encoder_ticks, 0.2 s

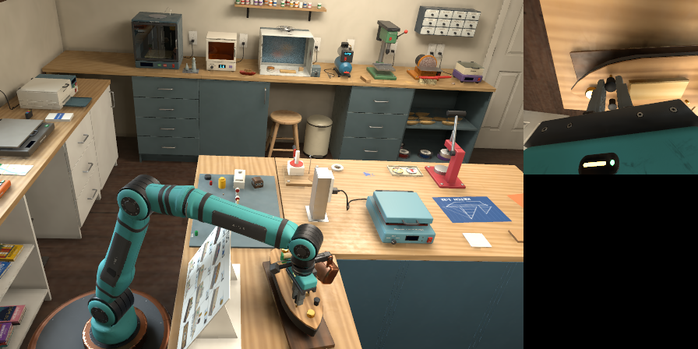R joints 23 14 79 0 87 -44, 744 -293 129, 0 1 -100, -36 93 1, 19. Base. Camera 536 -1240 1127, 6 86 -51, 100 -4 6
2313,2210,2950,2051,3032,1545,19,0,0,2048

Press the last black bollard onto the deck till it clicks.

2313,2211,2952,2051,3028,1544,10,0,0,2048
